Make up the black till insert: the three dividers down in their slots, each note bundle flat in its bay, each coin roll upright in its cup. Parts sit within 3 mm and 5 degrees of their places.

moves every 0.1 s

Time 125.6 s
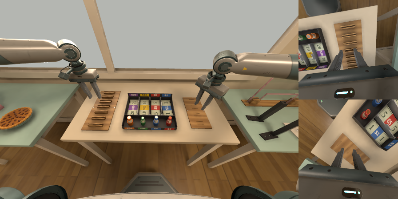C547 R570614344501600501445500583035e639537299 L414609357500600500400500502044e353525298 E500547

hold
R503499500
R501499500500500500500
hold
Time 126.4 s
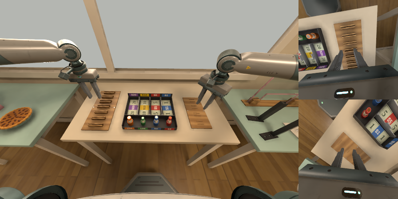C547 R571614344500600500445500583035e642538297 L414609356500600500400500502044e353525298 E500547

hold
hold
hold
hold
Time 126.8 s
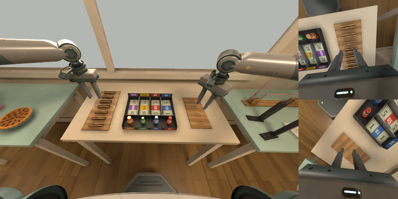C547 R571614344500600500445500583035e642538297 L414609356500600500400500502044e353525298 E500547

done
